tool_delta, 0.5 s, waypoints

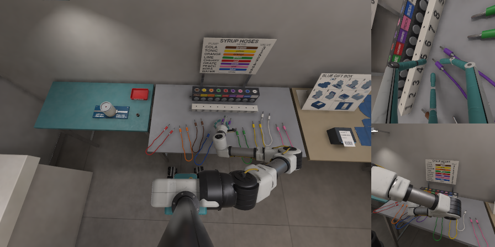R 285 1099 471, 28 60 75, -22 80 -56, 43, tips 0 -27 199, 24 14 200, -24 14 200. Base. Head 0 68. Camera 1144, 0 93 37, 100 0 0

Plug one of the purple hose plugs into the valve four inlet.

R500522524500501501482t500510500i492495500m508495500 B500500500
